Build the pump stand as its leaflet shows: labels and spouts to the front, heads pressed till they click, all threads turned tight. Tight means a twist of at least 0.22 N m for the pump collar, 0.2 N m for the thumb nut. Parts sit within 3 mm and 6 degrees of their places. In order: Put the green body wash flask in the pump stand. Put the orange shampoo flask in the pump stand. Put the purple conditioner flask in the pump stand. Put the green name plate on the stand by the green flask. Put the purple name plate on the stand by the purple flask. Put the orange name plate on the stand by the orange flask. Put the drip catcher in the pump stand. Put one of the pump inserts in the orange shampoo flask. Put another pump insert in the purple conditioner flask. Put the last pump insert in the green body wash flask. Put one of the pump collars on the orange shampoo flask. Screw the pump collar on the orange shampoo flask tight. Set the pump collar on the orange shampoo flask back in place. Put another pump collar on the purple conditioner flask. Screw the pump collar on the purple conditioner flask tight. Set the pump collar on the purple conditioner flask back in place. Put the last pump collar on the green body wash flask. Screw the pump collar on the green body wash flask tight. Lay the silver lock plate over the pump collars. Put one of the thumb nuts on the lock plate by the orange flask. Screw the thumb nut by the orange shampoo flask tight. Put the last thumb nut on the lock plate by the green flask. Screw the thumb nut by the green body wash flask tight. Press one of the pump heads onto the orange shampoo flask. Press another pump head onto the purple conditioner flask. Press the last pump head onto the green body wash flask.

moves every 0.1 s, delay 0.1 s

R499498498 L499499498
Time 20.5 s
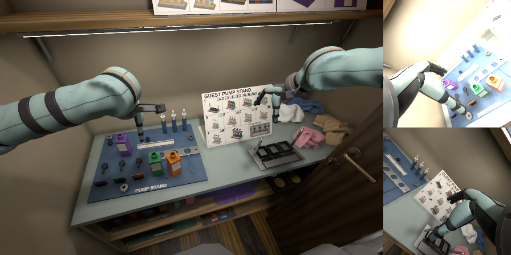C543 R561575351500600500471500596081t513490603i518589604m503590605e612510273 L461580336500600500528500404080t513510603i518411604m503411605e400549282 E484541

R500500498
R504507497499499499500
R509519496498496497500e510517505
R515533494497494496500e518530505 L500498499
R520547490497492496500e522540503
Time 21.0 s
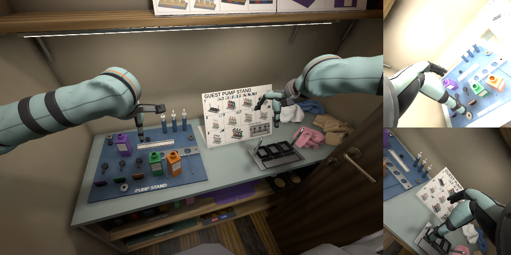C543 R565584350504600497467504594081t513490603i518589604m503590605e616517275 L461580336500600500528500404080t513510603i518411604m503411605e400549282 E484541

R522558484496491495500e524550500
R522567477496489493500e524560495
R522573470496488493500e522568487
R519575463496489493500e518572478
R514574457496489493500e511574470
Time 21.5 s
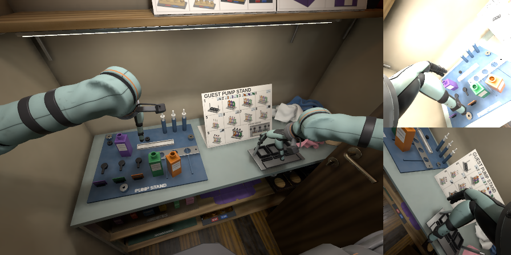C543 R577622337516598491449516585081t513490603i518589604m503590605e628550269 L461580336500600500528500404080t513510603i518411604m503411605e400549282 E484541

R508571452497490493500e504572462
R503564450498491494500e496565457
R499555450498492494500e490557453
R497546453498494494500e485548454
R495536458498495495500e483538458
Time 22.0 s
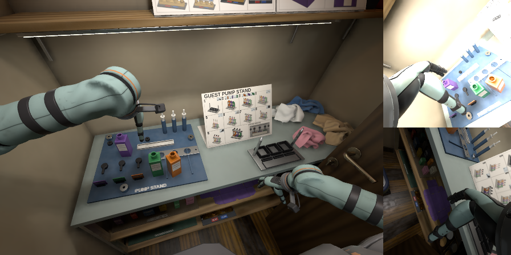C543 R580657312528595490439526575081t513490603i518589604m503590605e625584245 L460580336500600500528500404080t513510603i518411604m503411605e400549282 E484541

R494526466498496495500e483529465
R495517475499498496500e486520474
R496510484e491511484
Re496505493
R499499498
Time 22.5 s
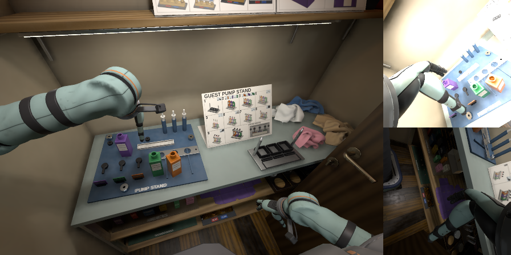C543 R578666300533594490437530572081t513490603i518589604m503590605e619594233 L461580336500600500528500404080t513510603i518411604m503411605e400549283 E484541

hold
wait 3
R499497498
R499496498
hold
hold
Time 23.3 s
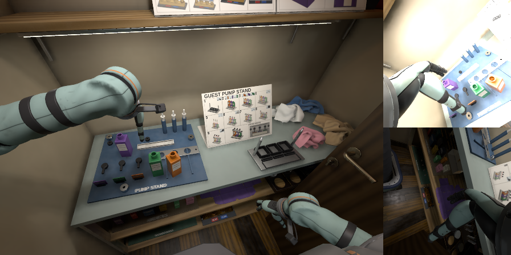C543 R578665300533594489438530572081t513490603i518589604m503590605e619593233 L461580336500600500528500404080t513510603i518411604m503411605e400549282 E484541

hold
R500500498
R504508498500503499500
R510521496501507499500e486516486
R515536490502511498500e475525475
R518551478500514496500e464530468
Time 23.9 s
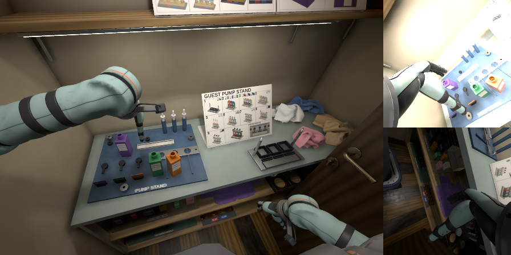C543 R581672299533593488443530576081t513490603i518589604m503590605e614599227 L461580336500600500528500404080t513510603i518411604m503411605e400549282 E484541

R514562462498515495500e453531464
R506567447495515494500e445529463
R493565436493512495500e442525467
R481558431491508496500e442518471
R474545436491505497500e449512478
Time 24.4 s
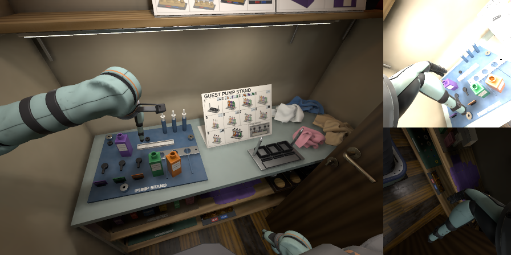C543 R584707273536589471467541585081t513490603i518589604m503590605e586613210 L461580336500600500528500404080t513510603i518411604m503411605e400549283 E484541

R475531450492503499500e461507485
R483516470e476503492
R492505488498500500500e490501497
R498500497
hold
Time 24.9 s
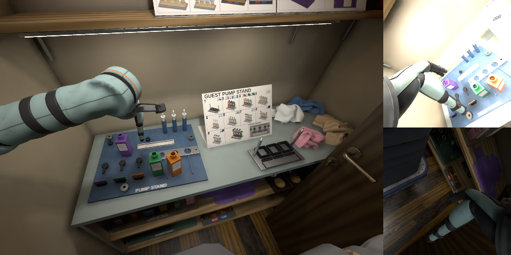C543 R576719255536585461470550581081t513490603i518589604m503590605e575615206 L461580336500600500528500404080t513510603i518411604m503411605e400549283 E484541

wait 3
R500499500
hold
hold
R500499500 E502500
E518502
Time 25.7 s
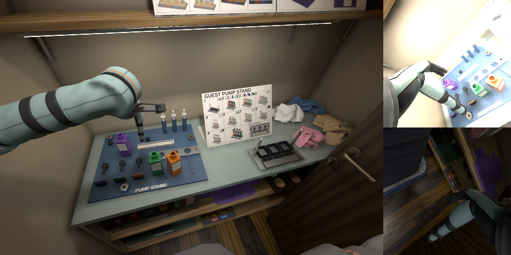C543 R576719255536585461470550581081t513490603i518589604m503590605e575615206 L461580336500600500528500404080t513510603i518411604m503411605e400549283 E484541

E547506
E581510
E609513
E621514
E617513
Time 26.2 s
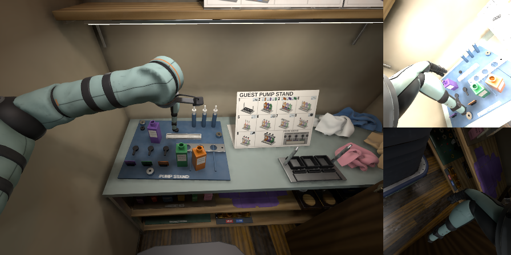C545 R580718227520585451501550587081t513490603i518589604m503590605e562614181 L501579343500600500493500400080t513510603i518411604m503411605e426548314 E504543

E594511
E560507
hold
hold
hold
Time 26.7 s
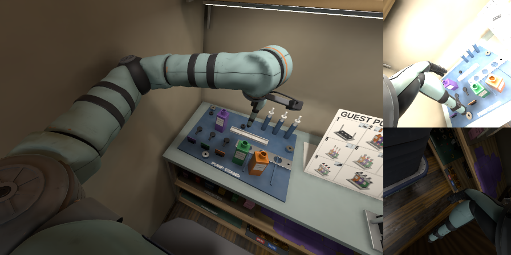C548 R574717196499585447534550579081t513490603i518589604m503590605e539613161 L546578334500600500455500411080t513510603i518411604m503411605e465547337 E527546

hold
hold
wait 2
L502499498501503504500
L508499495505511515500
L516498490510522530500
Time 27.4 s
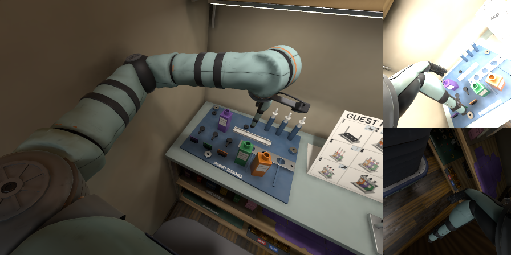C548 R574717195499585447535550579081t513490603i518589604m503590605e539613161 L548578333490599503448498415080t513510603i518411604m503411605e471545336 E527546

L522493485514531543500
L524485482515535551500
L523478481515534552500
L518475483513529545500
L510478487509520532500
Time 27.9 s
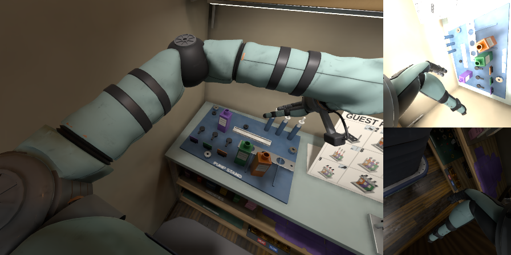C548 R573717196498585447535550579081t513490603i518589604m503590605e538613161 L558569326432553550427454450080t513510603i518411604m503410605e500531318 E527546

L503487494505510516500
L499495499
L498499501500500500500
hold
hold
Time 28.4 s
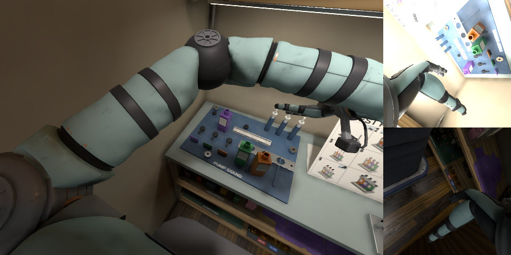C548 R573717196499585447535550579081t513490603i518589604m503590605e538613161 L559566325430541558430445454080t513510603i518411604m503410605e505529313 E528546

hold
hold
L497497499
hold
hold
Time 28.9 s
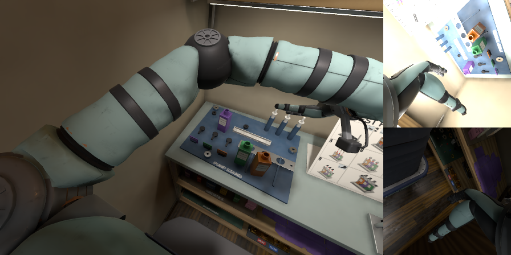C548 R573717196499585447535550579081t513490603i518589604m503590605e538613161 L559566325430541558430446454080t513510603i518411604m503410605e505528313 E527546

hold
hold
L499500499
L500506498496501499500
L501516497491503497500
L502527497485504494500
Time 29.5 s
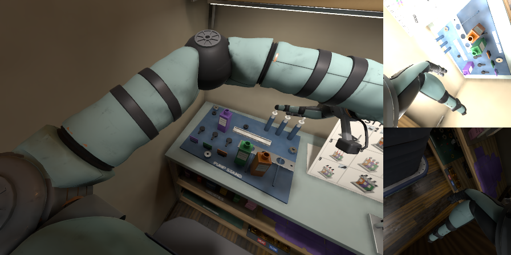C548 R573717196499585447535550579081t513490603i518589604m503590605e538613161 L559568324431544557429444457080t513510603i518411604m503410605e504532315 E527546

L503536496479504490500
L505540495476505487500
L505541497474504483500
L504540502474502480500e474566513
L502538509475499477500e470572506
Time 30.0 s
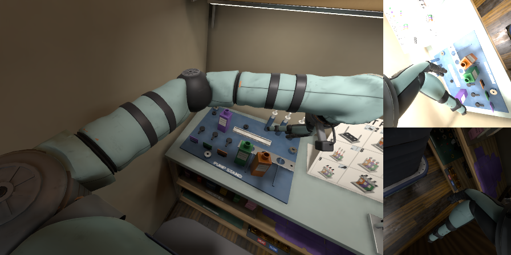C548 R573717196498585447535550579081t513490603i518589604m503590605e538613161 L563590321450579536414452486080t513510603i518411604m503410605e494560323 E527546

L497535518479495475500e464569501
L491531527484491475500e461564494
L485529533489489478500e462558488
L480527534493488482500e465549485
L477524532497488486500e469540485
